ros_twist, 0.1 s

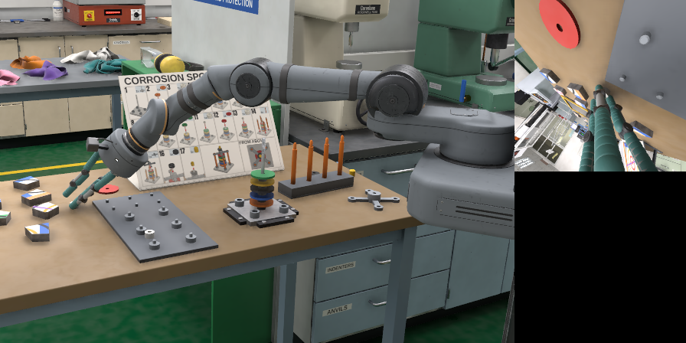R 923 97 824, 69 20 -70, -67 -18 -72, 24. Camera -2 1298 1401, 34 -88 -32, -93 -37 3

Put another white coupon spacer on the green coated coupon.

twist: {linear: {x: -0.014, y: -0.017, z: 0.110}, angular: {x: 0.00, y: 0.00, z: 0.17}}
gripper: {position: 0.018}
